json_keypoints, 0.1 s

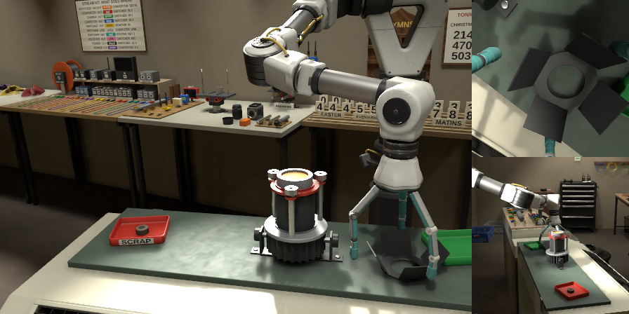R 601 -137 896, 0 0 -100, -11 99 0, 151, tips 0 -74 199, 75 42 199, -74 42 199. Base. Camera 1385 -335 1364, -94 -12 -32, -11 99 -5
{"arm": {"points": [601.6, -137.1, 1016.5, 610.8, -222.3, 896.6, 591.4, -52.4, 896.3], "thumb": [0.0, -73.8, 199.2], "index": [75.2, 42.3, 199.2], "middle": [-74.5, 42.3, 199.1]}, "base": [0.0, 0.0, 0.000]}

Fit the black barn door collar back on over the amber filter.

{"arm": {"points": [601.6, -137.0, 1016.8, 610.6, -219.2, 896.8, 591.5, -55.1, 896.7], "thumb": [0.0, -60.8, 199.2], "index": [75.9, 43.9, 199.5], "middle": [-74.7, 43.7, 199.4]}}
